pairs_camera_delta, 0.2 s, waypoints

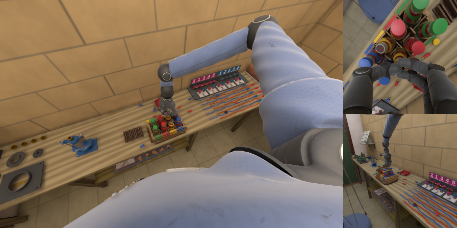R -25 1 903, 0 54 84, -89 -39 24, 0, tips 0 -7 156, 15 3 158, -15 3 158. Base. Head -15 57. Camera 1744, 0 -54 -84

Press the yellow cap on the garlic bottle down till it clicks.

position x=+0 y=+9 z=+13 rotation rx=-0.4 ry=+0.3 rz=-0.2 thumb thumb_x=+0 thumb_y=+7 thumb_z=-4 index index_x=+0 index_y=-6 index_z=-3 middle middle_x=+0 middle_y=-5 middle_z=-3 | base forward=+0 left=+0 turn_left=+0.0
